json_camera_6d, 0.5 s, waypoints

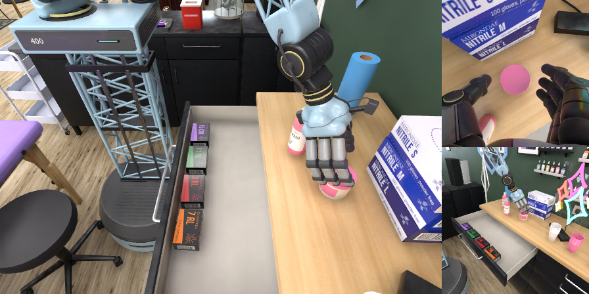R 295 34 605, 47 78 41, -55 62 -56, 99, tips 0 -62 176, 30 60 178, 0 60 178, -30 60 178. Camera 700, -1 -70 -72
{"arm": {"position": [0.295, 0.034, 0.605], "rotation": [0.691, -0.033, -0.722, -0.553, 0.620, -0.557], "gripper": 0.099, "thumb": [0.000, -0.062, 0.176], "index": [0.030, 0.060, 0.178], "middle": [0.000, 0.060, 0.178], "ring": [-0.030, 0.060, 0.178]}}

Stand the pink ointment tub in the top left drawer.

{"arm": {"position": [0.295, 0.033, 0.605], "rotation": [0.731, -0.153, -0.665, -0.434, 0.647, -0.627], "gripper": 0.099, "thumb": [0.000, -0.062, 0.176], "index": [0.030, 0.060, 0.178], "middle": [0.000, 0.060, 0.178], "ring": [-0.030, 0.060, 0.178]}}
